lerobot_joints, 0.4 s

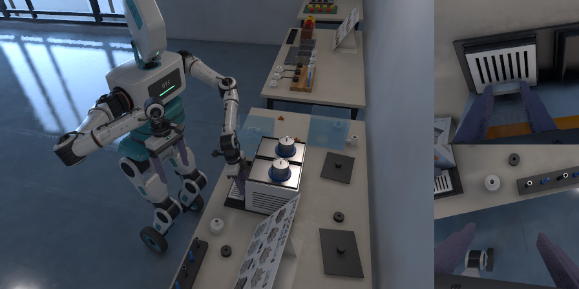R joints 103 64 -80 114 97 -103 56, 424 -300 1037, 15 -2 -99, -10 -100 0, 100. L joints 83 -7 -106 55 77 -71 83, 565 -45 783, 25 8 -97, -26 96 1, 43. Torso joints 337. Base. Camera 1040 -854 1809, -46 62 -63, 83 56 -6
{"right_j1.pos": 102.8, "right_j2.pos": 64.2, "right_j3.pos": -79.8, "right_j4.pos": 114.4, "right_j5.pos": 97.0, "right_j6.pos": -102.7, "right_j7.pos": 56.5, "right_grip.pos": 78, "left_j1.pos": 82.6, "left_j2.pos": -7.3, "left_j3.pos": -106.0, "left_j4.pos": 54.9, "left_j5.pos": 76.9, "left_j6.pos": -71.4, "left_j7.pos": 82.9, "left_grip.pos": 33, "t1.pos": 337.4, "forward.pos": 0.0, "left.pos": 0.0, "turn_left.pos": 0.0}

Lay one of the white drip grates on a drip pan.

{"right_j1.pos": 102.8, "right_j2.pos": 64.2, "right_j3.pos": -79.8, "right_j4.pos": 114.4, "right_j5.pos": 97.0, "right_j6.pos": -102.7, "right_j7.pos": 56.5, "right_grip.pos": 78, "left_j1.pos": 81.9, "left_j2.pos": -7.4, "left_j3.pos": -106.2, "left_j4.pos": 54.5, "left_j5.pos": 76.4, "left_j6.pos": -70.8, "left_j7.pos": 82.9, "left_grip.pos": 43, "t1.pos": 337.4, "forward.pos": 0.0, "left.pos": 0.0, "turn_left.pos": 0.0}
